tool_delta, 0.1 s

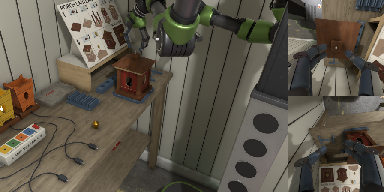R 181 452 1105, -31 94 15, -44 0 -90, 46, tips 0 -32 146, 12 31 146, -12 31 147. L -12 420 1052, 2 100 -2, -90 2 44, 46, tips 0 32 145, 12 -31 147, -12 -31 147. Base. Camera 668, 3 55 84, 100 -6 0

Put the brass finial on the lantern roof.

R499500501500500500499t500500500i500500500m500500500 L500501500500500500501t500499500i500500500m500500500 B495500506
